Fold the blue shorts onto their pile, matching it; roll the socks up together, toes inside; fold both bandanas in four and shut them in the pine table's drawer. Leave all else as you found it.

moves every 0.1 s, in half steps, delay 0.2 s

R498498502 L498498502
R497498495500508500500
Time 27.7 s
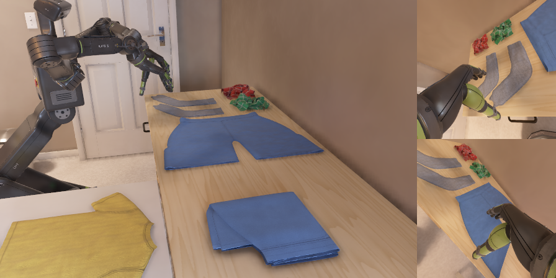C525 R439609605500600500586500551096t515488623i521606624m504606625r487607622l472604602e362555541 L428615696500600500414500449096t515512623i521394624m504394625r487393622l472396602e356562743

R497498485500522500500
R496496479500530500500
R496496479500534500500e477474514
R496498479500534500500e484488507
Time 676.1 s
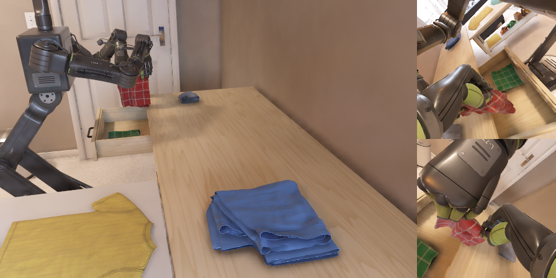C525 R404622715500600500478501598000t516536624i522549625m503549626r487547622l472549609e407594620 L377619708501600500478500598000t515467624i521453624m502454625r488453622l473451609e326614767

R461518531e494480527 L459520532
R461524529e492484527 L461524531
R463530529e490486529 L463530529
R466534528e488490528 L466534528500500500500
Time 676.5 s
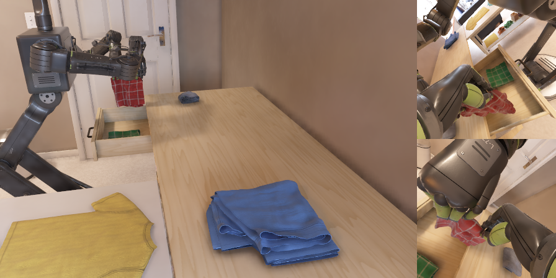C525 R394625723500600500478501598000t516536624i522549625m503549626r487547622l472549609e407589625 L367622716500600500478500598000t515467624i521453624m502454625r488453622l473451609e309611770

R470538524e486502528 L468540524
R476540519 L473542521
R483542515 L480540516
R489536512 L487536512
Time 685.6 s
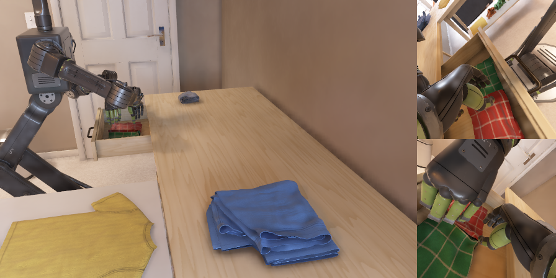C525 R394669687497599513482487598033t515523625i521571625m504571625r488571622l472573609e407605584 L365667686497599512477487597032t515477624i521430626m504430625r488429622l472428609e303642737

R502460472490502500500 L490460518490498498500
R502460472490502498500 L490460518490498498500
R500458471490502498500 L492460519492498498500
R501462474492502498500 L492464517492498498500
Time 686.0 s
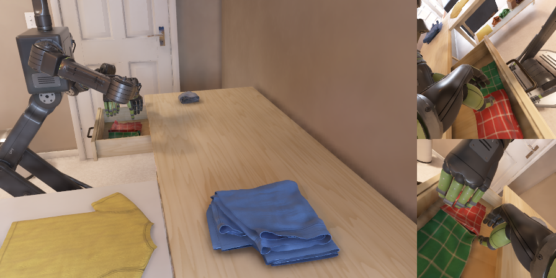C525 R394662681499600506484494599033t515523625i521571625m504571625r488571622l472573609e408600581 L363659689499600505476495597032t515477624i521430626m504430625r488429622l472428609e300640740

R502474482 L494476511
hold
R498498498498500502500
hold
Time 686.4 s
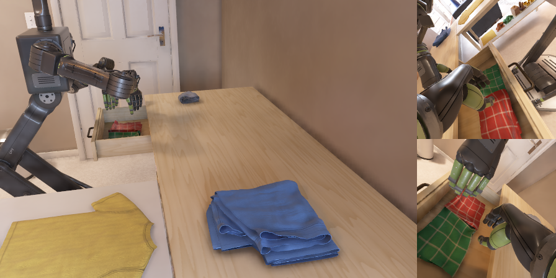C525 R395655676500600501485499599033t515523625i521571625m504571625r488571622l472573609e409595578 L362652692500600500475500597032t515477624i521430626m504430625r488429622l472428609e298637744

R498500500500500500500
hold
hold
hold
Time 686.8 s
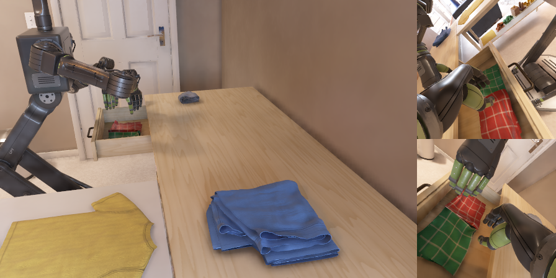C525 R395655676500600500485500599033t515523625i521571625m504571625r488571622l472573609e410595578 L362652692500600500475500597032t515477624i521430626m504430625r488429622l472428609e299637744

hold
R500498498
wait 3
B496500500
B486500500
B471500500
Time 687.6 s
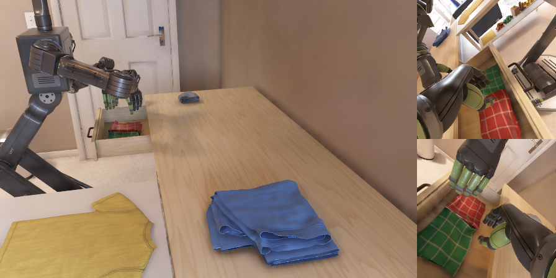C525 R395655676500600500485500599033t515523625i521571625m504571625r488571622l472573609e410595578 L362652692500600500475500597032t515477624i521430626m504430625r488429622l472428609e299637744

B457500500
B447500501
B442500501
B443500500
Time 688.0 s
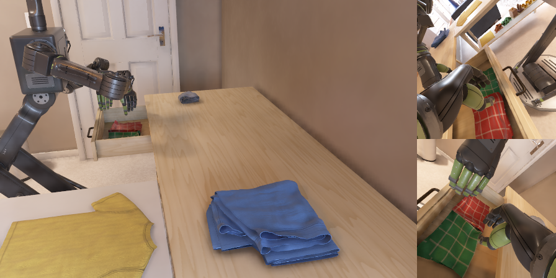C525 R385655674499600500485500599033t515523625i521571625m504571625r488571622l472573609e399595575 L352652690500600500475500597032t515477624i521430626m504430625r488429622l472428609e287637741

B449500500
B458500500
B472500501
B487500500
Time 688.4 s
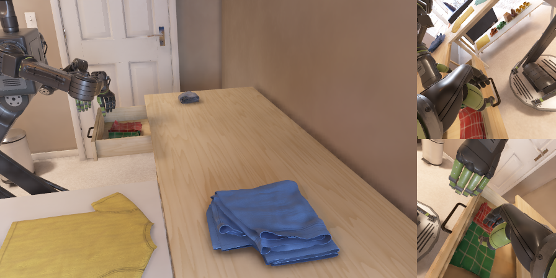C525 R360654668500600500485500599033t515523625i521571625m504571625r488571622l472573609e376595570 L327652684501600500475500597032t515477624i521430626m504430625r488429622l472428609e264637736

hold
hold
hold
hold
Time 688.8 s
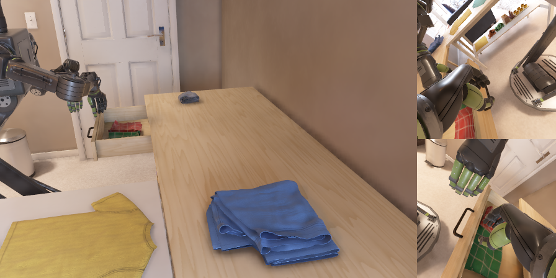C525 R353654667500600500485500599033t515523625i521571625m504571625r488571622l472573609e368595569 L320652683501600500475500597032t515477624i521430626m504430625r488429622l472428609e257637734

hold
hold
hold
hold
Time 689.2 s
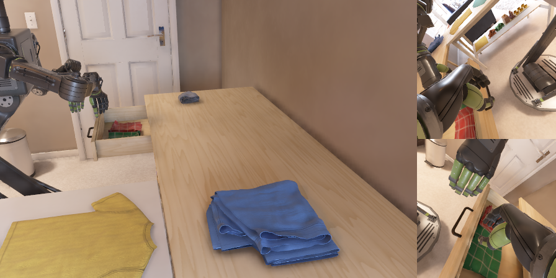C525 R354655667500600500485500599033t515523625i521571625m504571625r488571622l472573609e368595569 L321652683500600500475500597032t515477624i521430626m504430625r488429622l472428609e257637735

R500494482508512500500t500505500i500497500m500496500r500496500l500496500
R499488465515524497500t500507500i500496500m500495500r500494500l500495500
R497488456519528498500i500496500m500495500r500494500l500495500
R496490458519528498500t500506500i500496500m500495500r500494500l500495500
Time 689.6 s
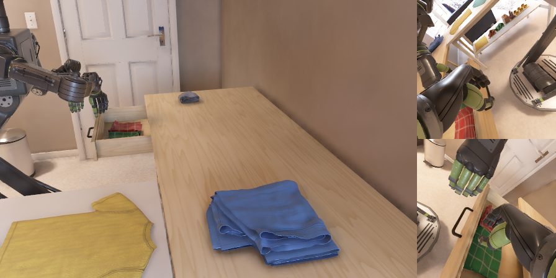C525 R354654666500600502488498599031t515524625i521570625m504570625r488570622l472572609e368595566 L321652683500600500475500597032t515477624i521430626m504430625r488429622l472428609e257637735

R494494460519528498500t500505500i500496500m500495500r500494500l501495500
R494494462519530498500t500505500i500496500m500495500r500494500l501494500
R491496463519528498500t500505500i500496500m500495500r500494500l500495500
R491498465519528498500t500505500i500496500m500495500r500494500l500495500
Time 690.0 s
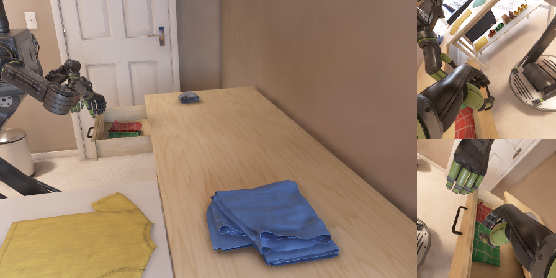C525 R353652658503599515509484598017t515532625i521565625m504563625r488562622l472565609e359601551 L320652683500600500475500597032t515477624i521430626m504430625r488429622l472428609e257637735

R489500465517528495500t500505500i500496500m500495500r500494499l500495500
R487502467518528493500t500505500i500496500m500495500r500495499l500495500
R484506468517528489500t500505500i500495500m500495500l500495500
R482508470517526487500i500495500m500495500
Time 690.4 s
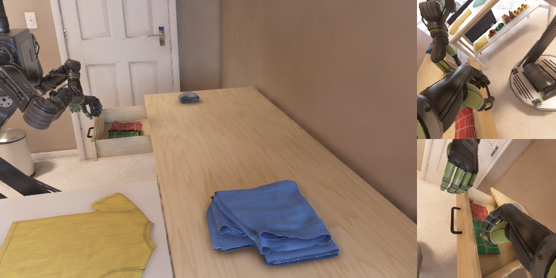C525 R352652650509596528529471591006t515538625i521560625m504557625r488554622l472558609e346609538 L320652683500600500475500597032t515477624i521430626m504430625r488429622l472428609e257637735

R480512469517526487500i500495500
R478514467515528487500i500495500
R476516468515528487500t500509496i500496498m500497498
R476520470517526487500t502519492i499491496m500495497
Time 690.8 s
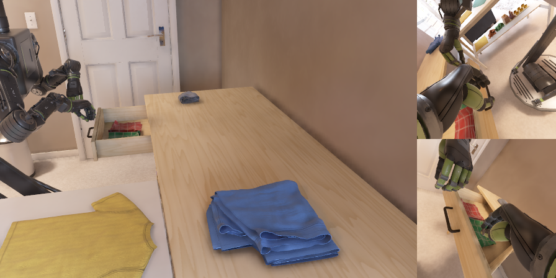C525 R348653644523590537544457579000t515542625i521554626m504551626r488551621l472553609e329617530 L320652683500600500475500597032t515477624i521430626m504430625r488429622l472428609e257637735

R479522475517526487500t502523490i499489495m501494497
R480522477515528487500t502515495i499492497m501496499e416522499
R483522482515528485500t501505499i500496499m500499500e425524509
R488524487517528485500t500501499i500498499
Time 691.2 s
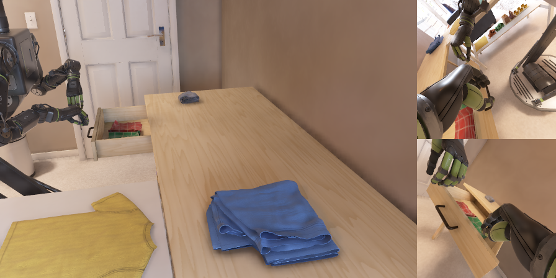C525 R344657638538583541554444563000t515546623i521554625m504550625r488551621l472553609e309622526 L320652683500600500475500597032t515477624i521430626m504430625r488429622l472428609e257637735

R496528491515526485500t500501499m500500499
R499532494512524482500i500498499
R499538494511524478500m500499500
R499544496511526478500m500499500
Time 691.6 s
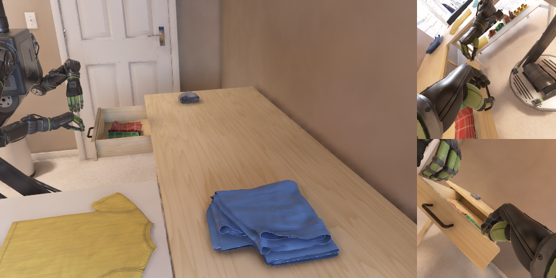C525 R341662634554574541559432544000t515544624i521554626m504550625r488551621l472553609e294627529 L320652683500600500475500597032t515477624i521430626m504430625r488429622l472428609e257637735

R498546498510526480500t500503499
R498544500510524480500
R500540500511524478500
R500536500508522479500
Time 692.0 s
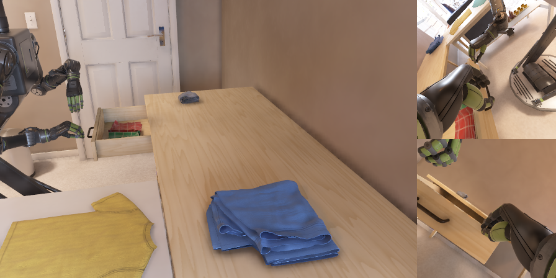C525 R342671633572561534554420527000t515544624i521554625m504550625r488551621l472553609e287635538 L320652683500600500475500597032t515477624i521430626m504430625r488429622l472428609e257637735

R504532503508518483500
R509528504505512487500
R518524504502508490500
R523522505502508492500
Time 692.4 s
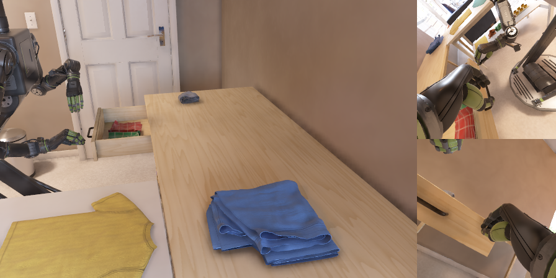C525 R342679633586545525543411512000t515544624i521554625m504550625r488551621l472553609e284643552 L320652683500600500475500597032t515477624i521430626m504430625r488429622l472428609e257637735

R527516508502508492500
R527510510502506492500
R517504506t500504499i500497499
hold
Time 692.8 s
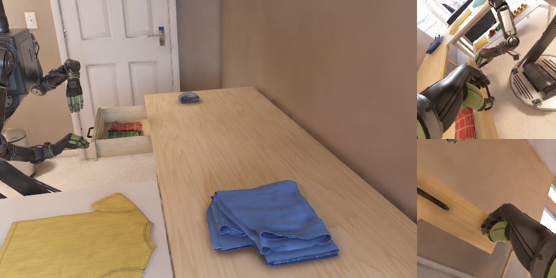C525 R346683634590539521538408509000t515544624i521554625m504550625r488551621l472553609e286646558 L320652683500600500475500597032t515477624i521430626m504430625r488429622l472428609e257637735

hold
hold
hold
hold
R502502498
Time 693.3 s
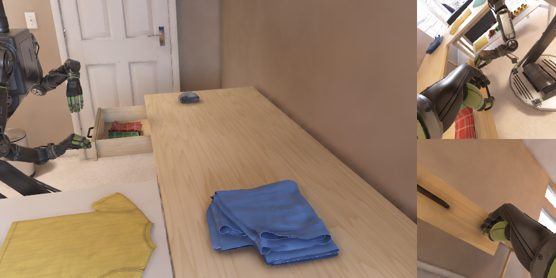C525 R348684635590538520537407508000t515544624i522554625m504550625r488551621l472553609e287646560 L320652683500600500475500597032t515477624i521430626m504430625r488429622l472428609e257637735

hold
R504500501
hold
hold
R506498499
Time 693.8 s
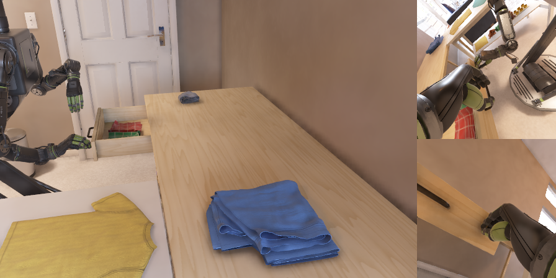C525 R349684635590538520537407508000t515544624i522554625m504550625r488551621l472553609e287646560 L320652683500600500475500597032t515477624i521430626m504430625r488429622l472428609e257637735

R512498500
R516498501
R516500503
R520500502500502500500t500503499i500499500
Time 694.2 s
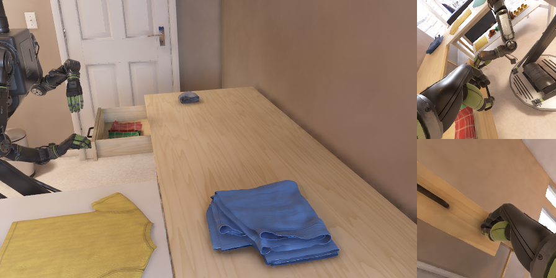C525 R350684635590538520537407508000t515544624i521553625m504550625r488551621l472553609e288646560 L320652683500600500475500597032t515477624i521430626m504430625r488429622l472428609e257637735

R526502503
R532502505
R536502505500500500500
R540502506i500501500
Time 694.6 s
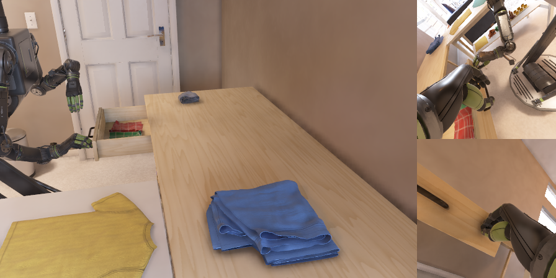C525 R352683636591537520536407508000t515543624i521552625m504550625r488551621l472553609e289647561 L320652683501600500475500597032t515477624i521430626m504430625r488429622l472428609e257637735

R542502507t500503498
R543502507
R547502508
R549502508
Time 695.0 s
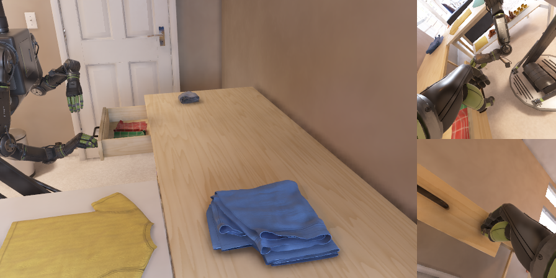C525 R358683637591537520536407508000t514543624i521552624m504550625r488551621l472553609e292647562 L320652683500600500475500597032t515477624i521430626m504430625r488429622l472428609e257637735

R551502509
R553502509
R555500509t500503499
R553500509i501502501
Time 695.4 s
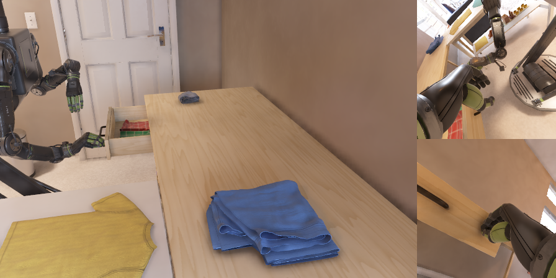C525 R366683639591537520536407508000t514542624i521552624m504550625r488551621l472553609e296648565 L320652683501600500475500597032t515477624i521430626m504430625r488429622l472428609e257637735

R553502509
R553502509
R553502509
R551500511
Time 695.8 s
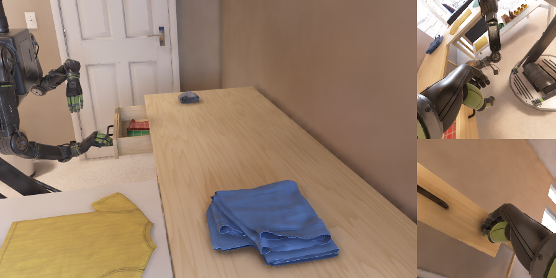C525 R375683641591537520536407508000t514542624i522551624m504550625r488551621l472553609e301648568 L320652683500600500475500597032t515477624i521430626m504430625r488429622l472428609e257637735

R553500511i500503502
R553500509t500503499
R553502509
R553500509i501504501
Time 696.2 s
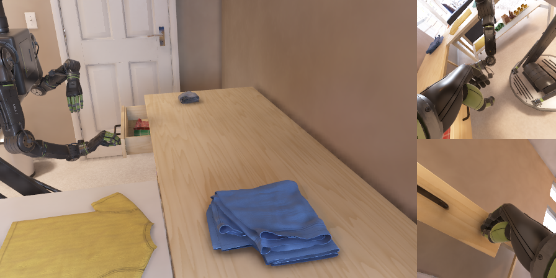C525 R384683643591537520536407508000t514542624i521551624m504549625r488551621l472553609e306649571 L320652683500600500475500597032t515477624i521430626m504430625r488429622l472428609e257637735

R551500509
R551500509t500503498
R553500509
R551500511
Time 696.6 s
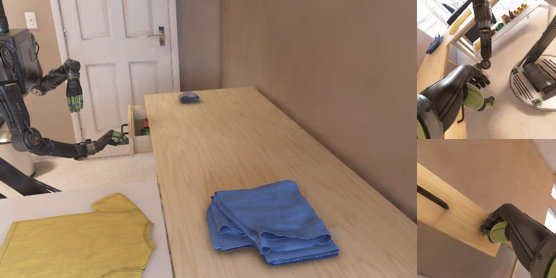C525 R392684645591537520536407508000t514542624i522551624m504549625r488551621l472553609e311648575 L320652683500600500475500597032t515477624i521430626m504430625r488429622l472428609e257637735

R549500510t500503499i501505502
R547500508
R547500508t500503499
R543500509
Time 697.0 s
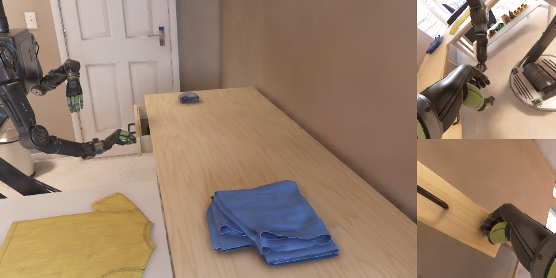C525 R401683646591537520536407508000t514541623i522550624m504549625r488551621l472553609e317647579 L320652683501600500475500597032t515477624i521430626m504430625r488429622l472428609e257637735

R539500508
R534500505
R531500507t500502499
R527500506
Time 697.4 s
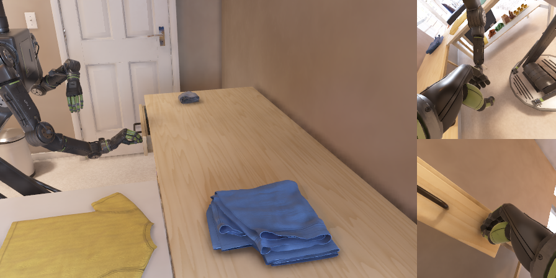C525 R408684648591537520536407508000t514541623i522550624m504549625r488551621l472553609e322646583 L320652683500600500475500597032t515477624i521430626m504430625r488429622l472428609e257637735

R523500505
R518500504
hold
hold
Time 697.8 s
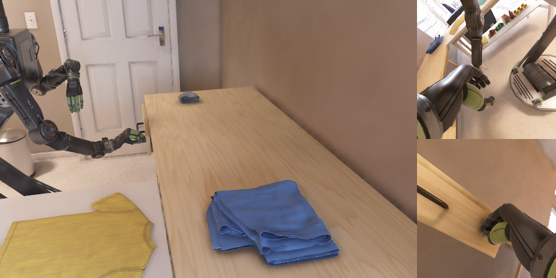C525 R411684649591537520536407508000t514541623i522550624m504549625r488551621l472553609e324645586 L320652683500600500475500597032t515477624i521430626m504430625r488429622l472428609e257637735

hold
R510500500
R514500503
R516500503
R516500503
R518500504
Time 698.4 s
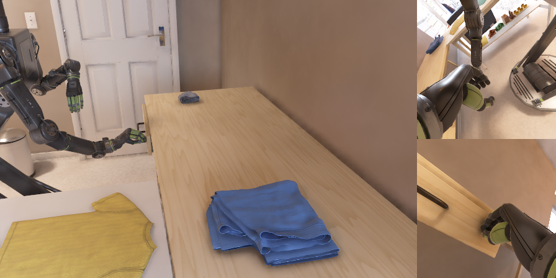C525 R412684649591537520536407508000t514541623i522550624m504549625r488551621l472553609e325645586 L320652683500600500475500597032t515477624i521430626m504430625r488429622l472428609e257637735

R518500504
R518500504
R516500503
R516500503
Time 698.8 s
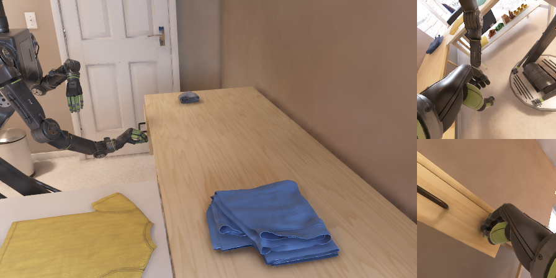C525 R414684649591537520536407508000t514541623i522550624m504549625r488551621l472553609e326644588 L320652683500600500475500597032t515477624i521430626m504430625r488429622l472428609e257637735

R516500503
R518500504
R518500504
R518500504
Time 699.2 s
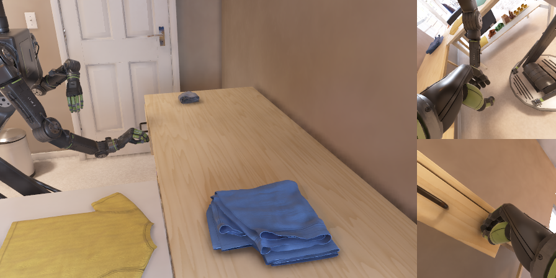C525 R415684650591537520536407508000t514541623i522550624m504549625r488551621l472553609e327644589 L320652683500600500475500597032t515477624i521430626m504430625r488429622l472428609e257637735

R516500503
R516500503
R516500503
R516500503
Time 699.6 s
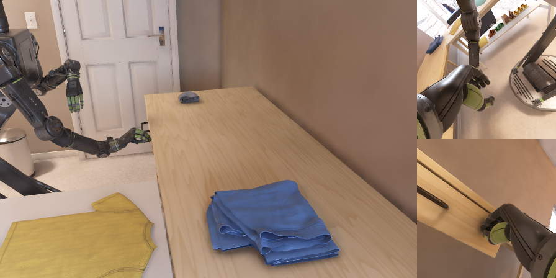C525 R417684650591537520536407508000t514541623i522550624m504549625r488551621l472553609e328643591 L320652683500600500475500597032t515477624i521430626m504430625r488429622l472428609e257637735

R516500503
R516500503
R516500503
R516500503
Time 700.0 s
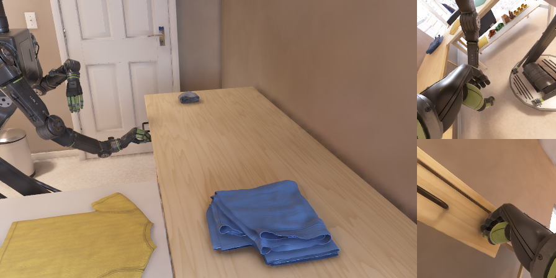C525 R418684650591537520536407508000t514541623i522550624m504549625r488551621l472553609e329642592 L320652683500600500475500597032t515477624i521430626m504430625r488429622l472428609e257637735

R518500504i501506502
R520502502t500503499
R502502498
hold
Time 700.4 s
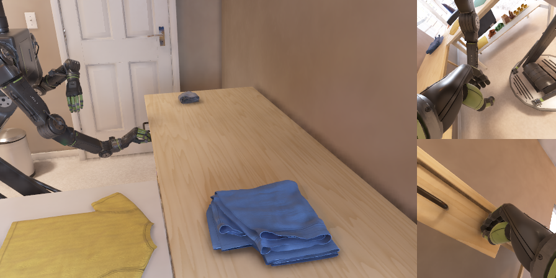C525 R419683651591537520536407508000t514540623i521549623m504548624r488551621l472553609e330642593 L320652683501600500475500597032t515477624i521430626m504430625r488429622l472428609e257637735

R504500501
hold
hold
hold
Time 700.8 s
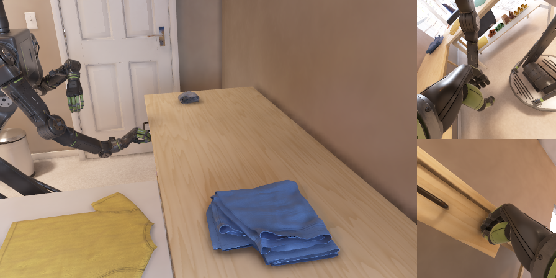C525 R419684650591537520536407508000t514541623i522551624m504549625r488551621l472553609e330642592 L320652683500600500475500597032t515477624i521430626m504430625r488429622l472428609e257637735

R492500498
R478500496
R471500492i500501501
R468498489t501514494i499492497m500496498
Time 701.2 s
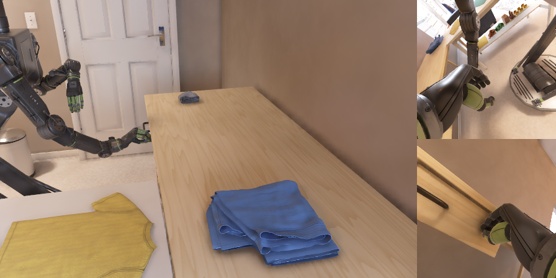C525 R418684650591537520536407508000t514542623i522553625m504550625r488551621l472553609e329642592 L320652683500600500475500597032t515477624i521430626m504430625r488429622l472428609e257637735

R465498491t502526487i498485493m501493496
R469498490t503528485i498485492m501492495
R481498494t501517492i498491496m501494497
Rt500507497i498496499m500496499
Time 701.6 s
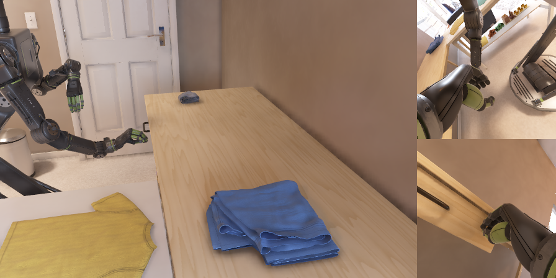C525 R412684649591538520537407508000t514547621i523552625m504549625r488551621l472553609e325645586 L320652683500600500475500597032t515477624i521430626m504430625r488429622l472428609e257637735

Rt499498501i498500501m500498500
Rt498495502i499501501m499499500
R496498497502500502500t498495501i500501500m499500500r500500501 Lt500506500i500494500m500494500r500494500l500494500
R480492490501500506500t498483504i501512503m499514503r499513504l497512502 Lt500518500i500482500m500483500r500483500l500483500
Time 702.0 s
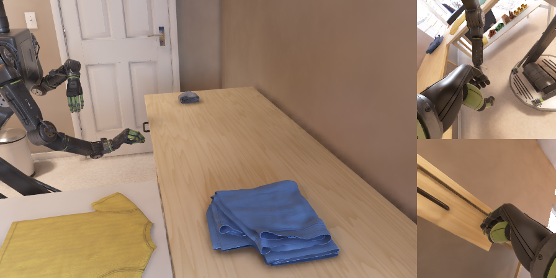C525 R409684648591537520537407508000t514547621i523554626m504550626r488551621l472553609e323645584 L320652683500600500475500597032t515477624i521430626m504430625r488429622l472428609e257637735

R463488480498500508500t498462504i503534502m498535504r498534505l496534500 Lt500529500i500472500m500477501r500473500l500477497
R454482474498500508500t500445499i501545498m500551500r499546501l500540497 Lt501528499i500472498m500473500r500477501l500479494
R457478473498500508500i498535496m501538497r501535498l503535492 Lt500519498m500479499r500484499l501488495
R459476469498498508500t501475496i497521496m502520497r502518497l503519493 Lt500508498i500493499m500488499r500491499l500491496
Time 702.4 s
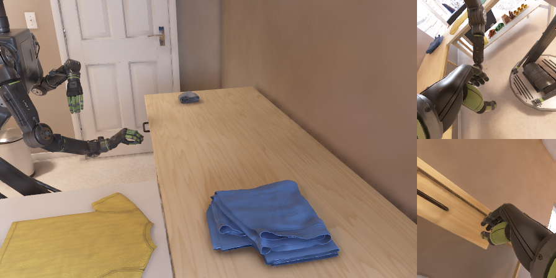C525 R405683646589541520540409508023t512529626i524569629m502565629r486566626l469567612e319646578 L320652683500600500475500597065t515493625i521412626m504414626r488412622l472410609e257637735

R462474468498500508500t501492498m501509498r501511497l502509495 Li500498500r500494499
R464472468498500512500l500504498
R466468468497500516500r500505498
R470466467496500518500t501501500
